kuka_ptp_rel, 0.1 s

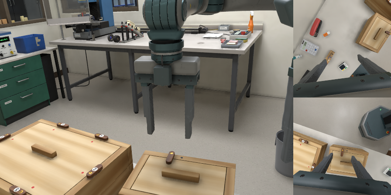R joints 94 6 -96 61 -84 86 -1, 726 6 180, 0 1 -100, -83 56 0, 76. L joints 98 48 -88 92 96 -98 44, 643 331 262, 0 0 -100, 0 -100 0, 128. Torso joints 713. Camera 896 494 473, -23 -90 -38, -96 27 -6

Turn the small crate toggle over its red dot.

R: PTP_REL {A1 0.71, A2 -0.16, A3 0.35, A4 -0.44, A5 0.42, A6 0.76, A7 -0.23}
